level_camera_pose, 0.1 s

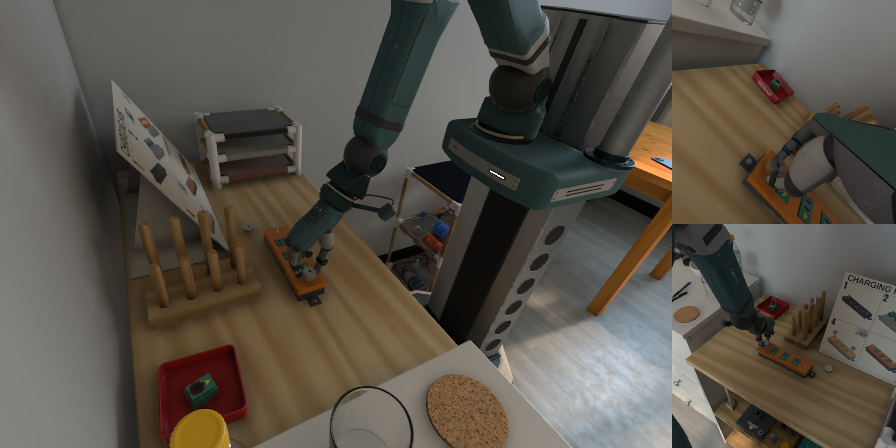R -15 461 485, 0 100 1, -83 0 -55, 10, tips 15 27 124, 16 60 125, 7 44 63. Camera 1298, 5 58 81, 100 -8 0
R496615371500600501417500445010t500500500i500500500m500500500

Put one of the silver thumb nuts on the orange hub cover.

R496617371500600501417500445000t501512497i502488496
